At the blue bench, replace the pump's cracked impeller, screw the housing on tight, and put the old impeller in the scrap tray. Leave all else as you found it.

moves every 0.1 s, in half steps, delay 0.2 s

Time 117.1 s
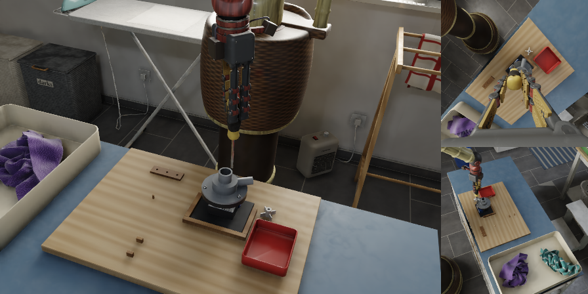C536 R510616448507600499510498401031e523478527

R501496508500614500500
R501496506500584500500
R497496506500540498500
R496496502
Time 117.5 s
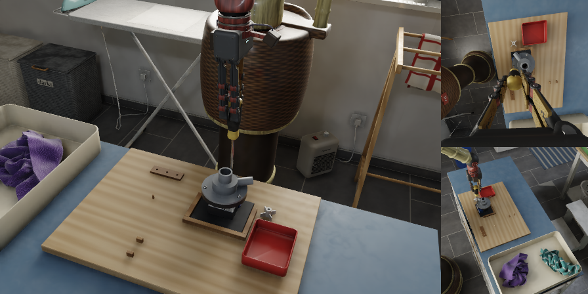C536 R511616448505600495446498416031e524477529

Re498494484
hold
hold
R500496504
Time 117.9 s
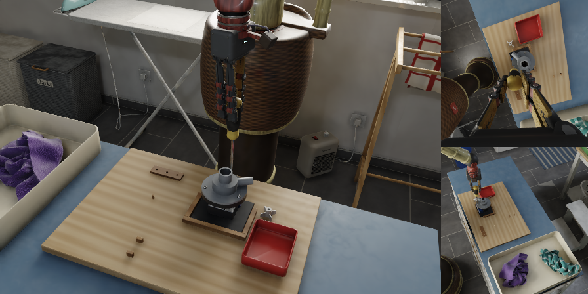C536 R510616448505600495442499418031e523476528

R499506506
R500516504500492500500
R498512502500454500500
R496504502498410500500
